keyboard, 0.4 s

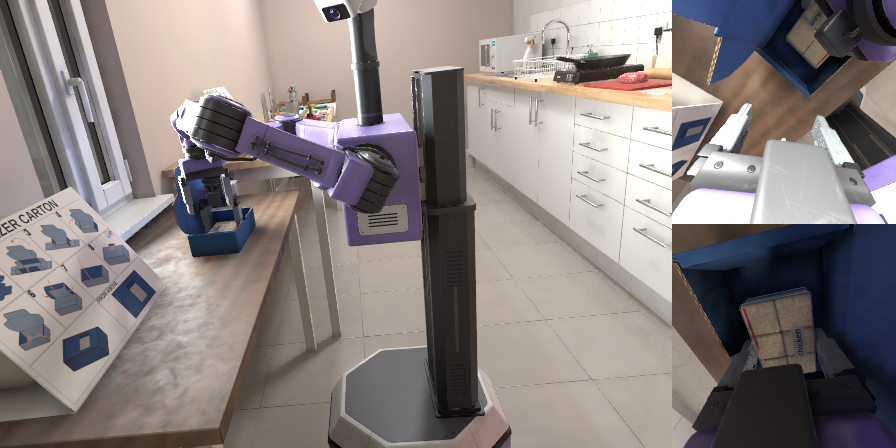R -374 410 1254, 0 100 0, -100 0 4, 81. L -356 300 1112, 0 100 0, 88 0 48, 87. Base. Camera 453, -4 33 94, 99 12 0

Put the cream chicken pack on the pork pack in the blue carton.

R> z13
